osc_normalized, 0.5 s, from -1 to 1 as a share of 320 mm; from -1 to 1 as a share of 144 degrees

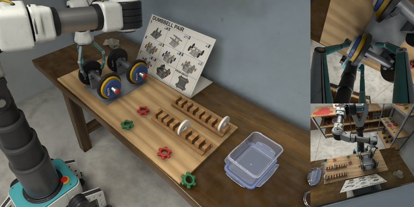R 429 72 120, 0 0 -100, 0 -100 0, 96, tips 0 -55 199, 47 27 200, -47 28 199. Base. Camera -70 -881 797, 53 53 -66, 71 -71 0

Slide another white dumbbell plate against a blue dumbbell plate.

[0.008, -0.035, 0.164, -0.002, 0.003, -0.021, -0.06, 0.000, 0.010, 0.000, -0.007, -0.004, 0.000, 0.006, -0.007, 0.000, 0.000, 0.000, 0.000]
